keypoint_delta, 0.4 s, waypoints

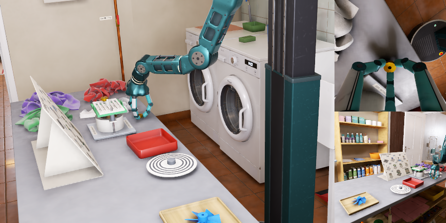R -166 678 1814, 0 100 -1, 67 -1 -74, 23, tips 0 -21 152, 17 10 151, -17 10 151. Base. Camera 1514, -2 35 94, 100 7 0

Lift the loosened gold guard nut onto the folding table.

R501502499509500490489500512t500509497i489493495m512493494 B500500500
